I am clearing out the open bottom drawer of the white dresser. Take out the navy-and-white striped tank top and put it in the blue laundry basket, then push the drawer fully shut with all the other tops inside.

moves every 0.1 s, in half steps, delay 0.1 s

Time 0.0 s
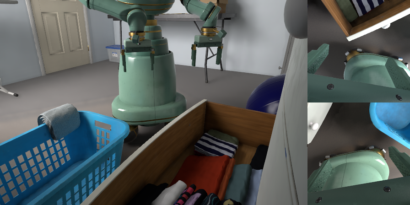C523 R483559478500600501402500478110e421473496 L561556488500600500403500477110e548482557

hold
R500492500 L503500492500506500500
R498482498 L509500477498516500500
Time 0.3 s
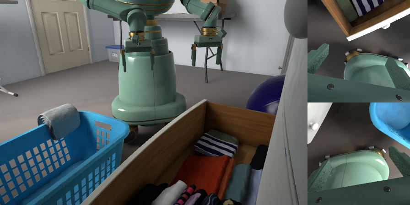C523 R483559478500600501402500478110e421473496 L561556488500600500403500478110e548482557

R497474494 L513500460496526501500
R495468493 L515500449496532501500
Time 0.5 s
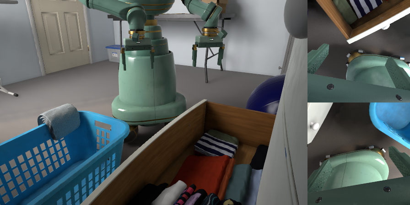C523 R483557478500600501403500478110e420473496 L562557485500600499401500485110e549482555

R495460493 L517500445496536501500
R495452491 L517500443496538503500
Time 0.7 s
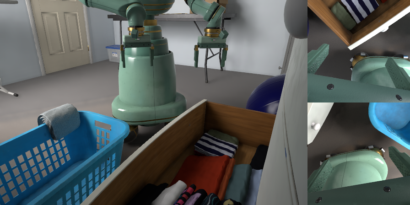C523 R483553477500600501403500478110e418472495 L564557480500600498400500497110e553482551

R495450491 L519500443494538503500
R495450491 L519498443494538501500
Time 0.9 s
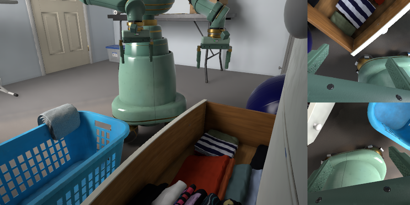C523 R482548476500600500403500478110e416471494 L565557474498600497401499511110e557481546

R493454493 L519500443494538501500
R495458493 L517500443494538501500
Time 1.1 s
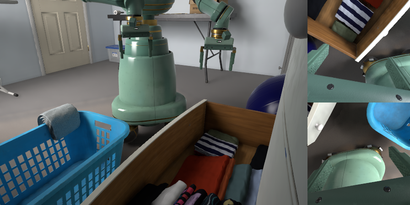C523 R481543475500600500403500478110e414470493 L568557468498600495403499525110e560480540

R495464495 L517500445494538503500
R497470494 L517498445496536503500
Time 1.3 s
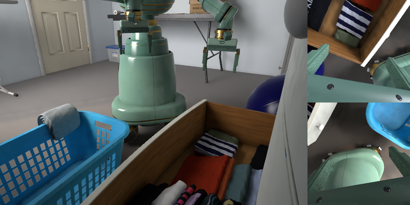C523 R481539474500600500403500478110e413469492 L569557462497600494407499538110e564479535

R497480496 L517498449496532501500
L512498456496528501500
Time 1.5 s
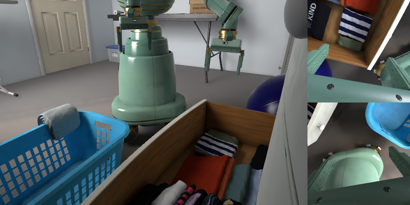C523 R481536473500600501403500478110e412468491 L571557456495600493413499549110e566476528

L508498473496520501500
L504498487
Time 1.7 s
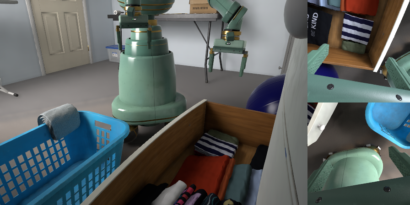C523 R480535473500600501403500478110e412468491 L573557452494600493418500557110e568474523

hold
L500498500
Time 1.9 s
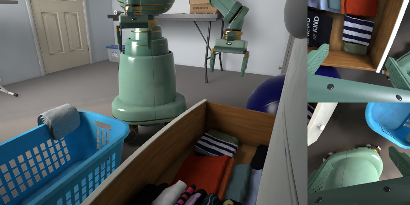C523 R480536473500600501403500478110e412468491 L573557451494599492419500559110e568473521

hold
R500502502 L498502500
R500510502e500510498 L498512502e500512500
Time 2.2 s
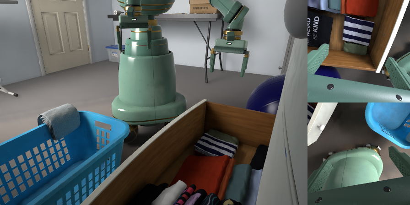C523 R480536473500600501403500478110e412468491 L573557451494599492419500559110e568473521

R500522502e500526500 L498522502e500526502
R498532500e498540500 L500534502502500500500e503542504
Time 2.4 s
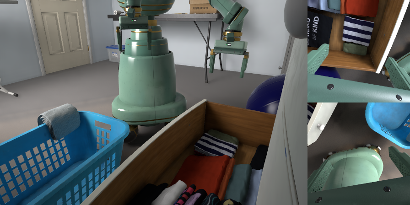C523 R481537474500600501403500478110e412468491 L573559451494599492419500559110e568473521

R500540500e498550502 L500540500e502550502
R498548502502500500500e500554502 L500548500e502554502
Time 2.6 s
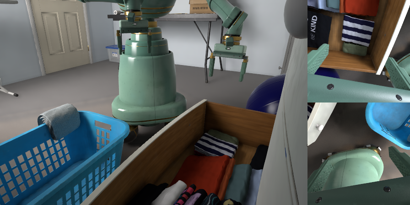C523 R480541474500600501403500478110e412472491 L573563452494600493419500559110e568477521

R500556502e503556504 L500556502e502552500
R500550500e502552502 L500552502e502552500
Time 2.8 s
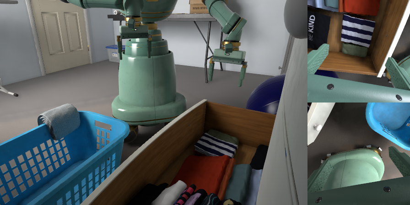C523 R480546474500600502403500478110e412478491 L573568452494600493419499559110e569483521

R500544500e500550500 L500544502e503552504
R500540502e498548500 L500540502e504552503
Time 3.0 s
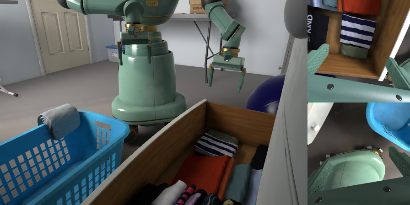C523 R480552474500600502403500478110e412484492 L573574452494600493419499559110e569488521

R498544502e500550500 L500544502e504550501
R500540500e500548500 L500542500e502550502
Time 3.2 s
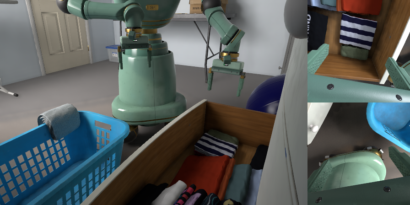C523 R480556474500600502403500478110e412489492 L573578452494600493419499559110e569494522

R500540500e500548500 L500542500e502550502
R500540502e500548500 L500540502e504550503
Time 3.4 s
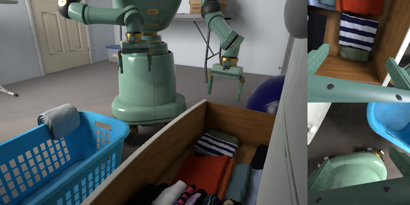C523 R480561474500600502403501478110e412494492 L573583452494600493419499559110e570499522

R500540502e500548500 L500540502e504550503
R500538500e500548500 L500538500e503550504
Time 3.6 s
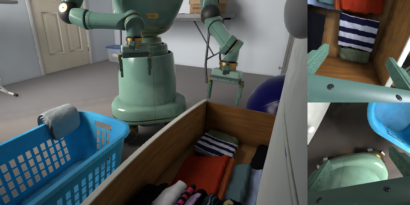C523 R480565474500600502403500478110e411499492 L573587452494600493419499559110e570504523

R500540500e500548500 L500540500e502550502
R500540502e500550500 L500540500e504550501
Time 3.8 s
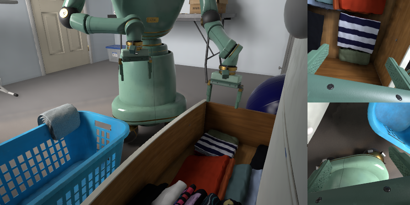C523 R480569474500600502403500478110e411504492 L573591452494600493419500559110e570509523

R500542500e500550502 L500542500e504550501
R498542500e501550504 L500542500e504550501
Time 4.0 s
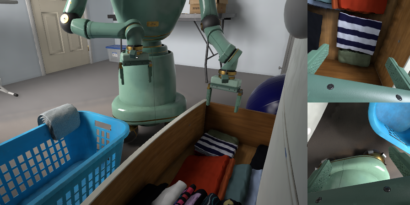C523 R481573474500600502403500478110e411509492 L573596452494600493419499559110e571514523

R500542500e501550504 L500542502e504550501
R500542502e503550506 L500542500e504548501
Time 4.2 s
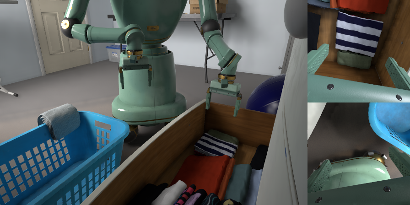C523 R480578474500600502403500478110e411514492 L573600452494600493419499559110e571519524

R500540500e503548506 L500540500e504548501
R500540500e503548508 L502540500e506546501
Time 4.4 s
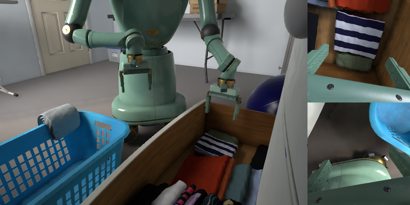C523 R480583474500600502403500478110e411519493 L572605452494600493419499559110e571525524

R500540500e503548510 L502540500e506546501
R500540500e504550512 L500538498e506546501
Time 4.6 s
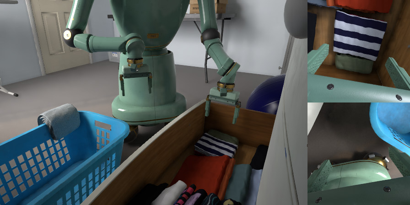C523 R480587474500600502403500478110e411524494 L573609452494600493419499559110e572529524

R502536500e506550513 L500534498e504548503
R502530498498500500500e506550517 L500528498e505548505
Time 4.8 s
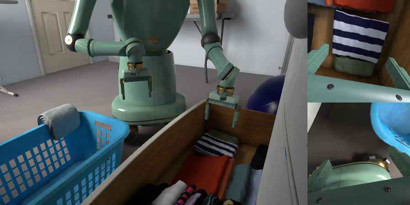C523 R480591474500600502403501478110e412529495 L573613452494600493419499559110e573534524

R500522498e507538521 L500518498e506534503
Re507520523 L501506496498500500500e506516501
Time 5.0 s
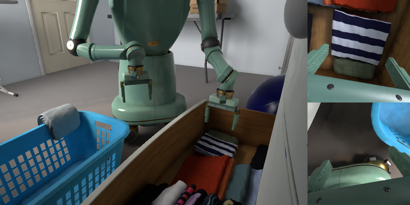C523 R481594473500600501403500478110e412534496 L573616452494600493419499559110e573539525

R500502500498500500500 Le504502499
hold
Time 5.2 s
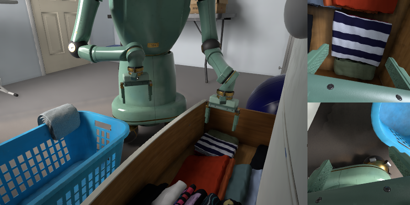C523 R481594473500600501403500478110e413537499 L573616451494599492419500559110e574541525

hold
hold
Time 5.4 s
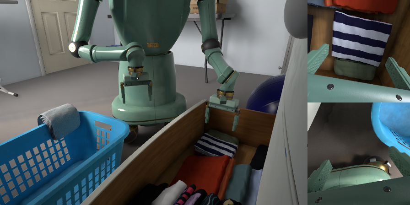C523 R481595473500600501403500478110e413537499 L573616451494599492419500559110e574541525

L498504502
L498522502
L499544504
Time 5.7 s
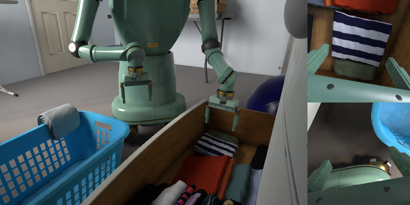C523 R481595473500600501403500478110e413537499 L573616451494599492419500559110e574541525

L497566504
L497574504
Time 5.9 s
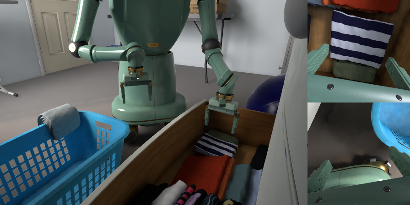C523 R481595473500600501403500478110e413537499 L573621451494599492419500559110e574541523

L497574504
L499568504
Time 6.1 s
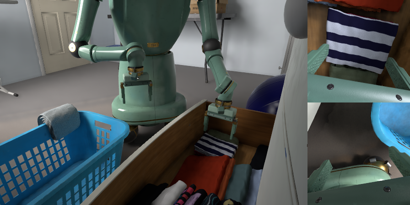C523 R481595473500600501403500478110e413537499 L572629452494600492419500559110e574541520

L498556502
L498544500
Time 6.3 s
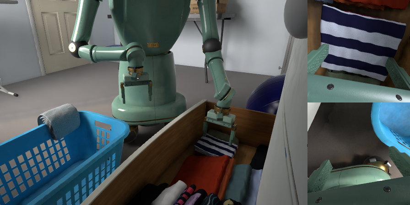C523 R481595473500600501403500478110e413537499 L572636452494600492419500559110e573540516

L498532502
L500520502
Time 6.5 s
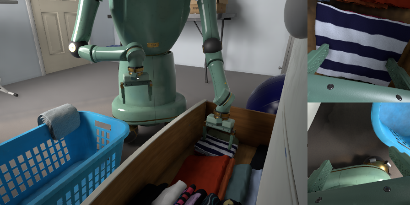C523 R480595473500600501403500478110e413537499 L572641452494600492419500559110e572539511

L500510502
hold
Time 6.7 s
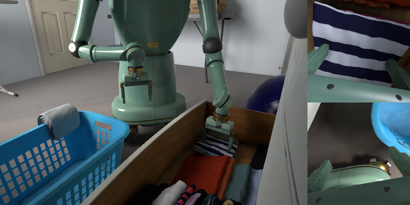C523 R480595473500600501403500478110e413537499 L572643452494599492419500559110e572539509

L500504502
hold
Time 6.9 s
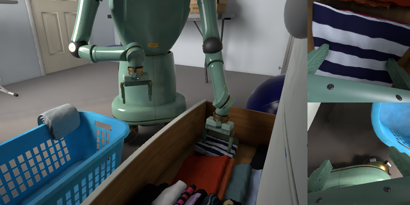C523 R480595473500600501403500478110e413537499 L572644452494599492419500559110e572539509

hold
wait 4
L500502502500500498490
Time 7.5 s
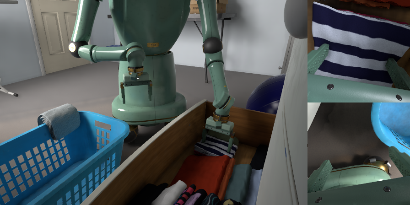C523 R480595473500600501403500478110e413537499 L572644452494599492419500559110e572539508

L500502502500500498490
L502502502500500498490
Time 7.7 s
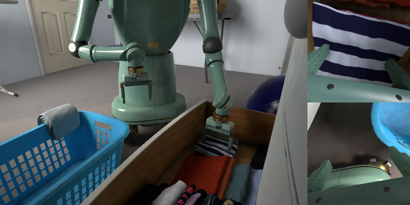C523 R480595473500600501403500478110e413537499 L572644452494600492419500559101e571539508

L502502502500500500490
L502502502500500500490
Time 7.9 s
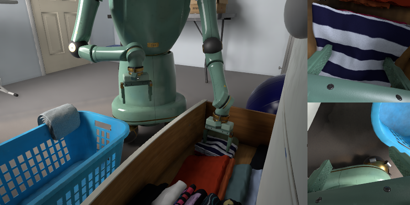C523 R480595473500600501403500478110e413537499 L572644452494600492419500559092e571539509

L500504502500500500490
L500504502500500498490
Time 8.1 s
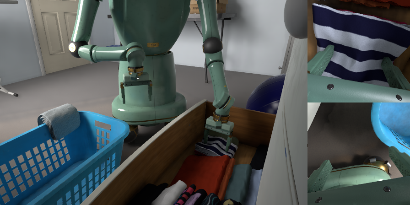C523 R480595473500600501403500478110e413537499 L572644452494600492419500559090e572539508

L500502502500500498490
L500502502500500500490
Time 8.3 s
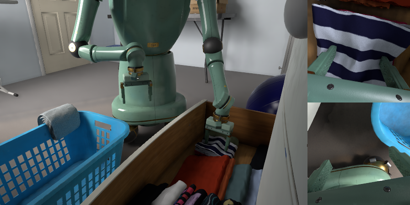C523 R480595473500600501403500478110e413537499 L572644452494600492419500559082e571539508

L502504502500500500490
L502504502498500500490
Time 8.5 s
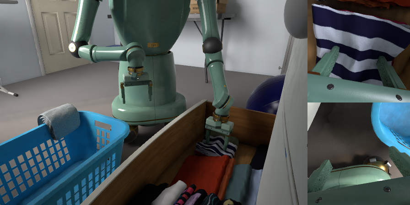C523 R480595473500600501403500478110e413537499 L572643452494600492419500559073e571539508

L502502502498500498490
L502502502500500498490
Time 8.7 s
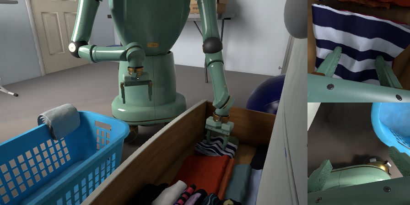C523 R480595473500600501403500478110e413537499 L572644452494599492419500559064e572539508

L500504502500500500490
L500504502500500500490
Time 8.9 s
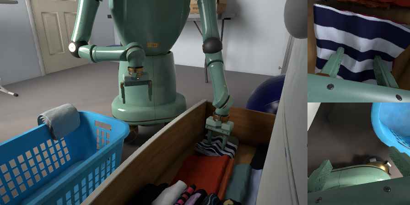C523 R480595473500600501403500478110e413537499 L572643452494599492419500559055e572539509

L501504504500500500490
L501504504500500500490
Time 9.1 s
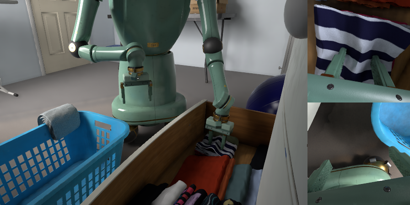C523 R480595473500600501403500478110e413537499 L572643452494599492419500559047e572539509

L500504502500500500490
L502504502500500498490
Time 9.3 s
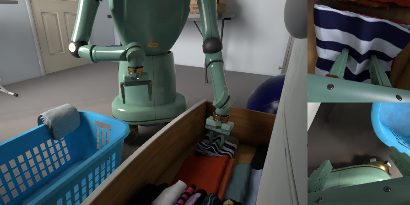C523 R480595473500600501403500478110e413537499 L572644452494599492420500559039e572539509

L502504502500500498490
L501502504500500500490
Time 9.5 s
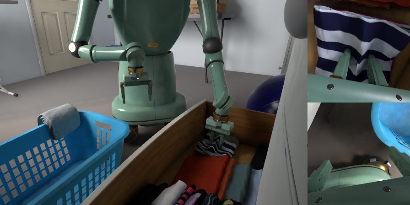C523 R480595473500600501403500478110e413537499 L572644452494599492420500559031e572539508

L501502504500500500490
L501504504500500500490
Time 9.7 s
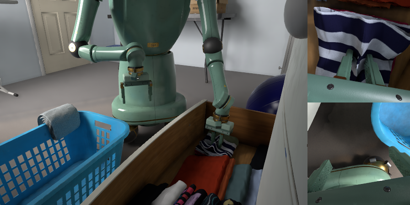C523 R480595473500600501403500478110e413537499 L572643452494599492420500559023e572539509

L500504502500500500491
L500504502500500500492
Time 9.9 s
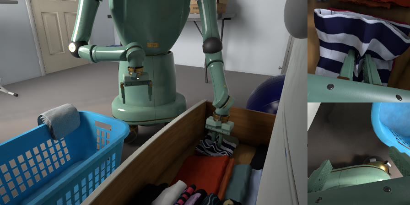C523 R480595473500600501403500478110e413537499 L572643452494599492420500559017e572539509

L500504502500500500494
L499504504500500500493
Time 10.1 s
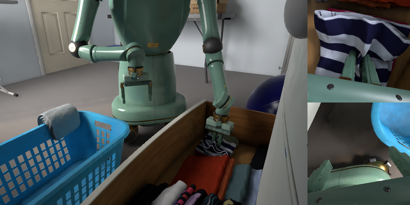C523 R480595473500600501403500478110e413537499 L572643452494599492419500559013e572539509

L499504504502500500494
L501504504502500500494
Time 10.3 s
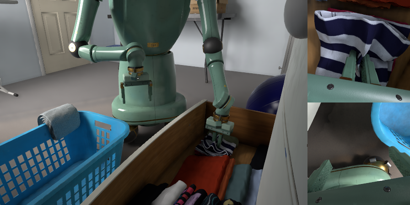C523 R480595473500600501403500478110e413537499 L572644452494599491420500559012e572539509

L500504502500500500494
hold
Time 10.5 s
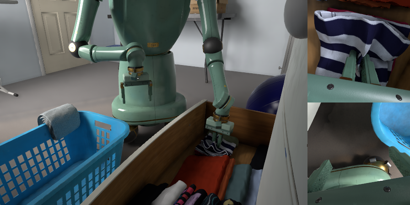C523 R480595473500600501403500478110e413537499 L572644452494600492420500559012e572539508

hold
hold
R503488494497492496500 L500490502
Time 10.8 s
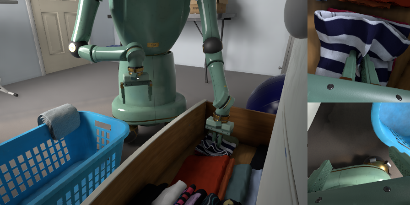C523 R480595473500600501403500478110e413537499 L572644452494599492420500559011e572539508

R506476487493482495500 L502474502
R508466483491474491500 L504454501
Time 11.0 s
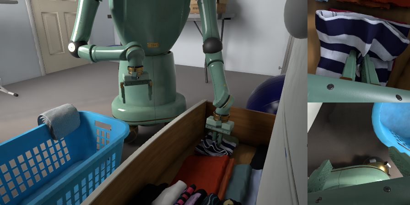C523 R481593472501600499403501474110e413537499 L572642452494600492420500560011e572539509

R509462479489470491500 L506436497500498500500
R509458477487466490500 L508414497
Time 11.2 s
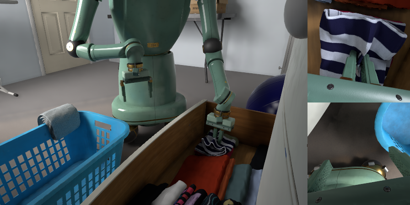C523 R482590471505600496407503464110e411536497 L573637452494599492420500560011e573540514

R511458476488464489500 L508398497
R511456476488464489500 L508388497
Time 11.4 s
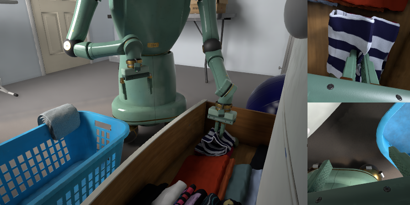C523 R483585468509599492412504453110e409535494 L573627451494599491419500559011e574541519

R511458476488466489500 L508386497
R511458476486466488500 L506384497500506500500
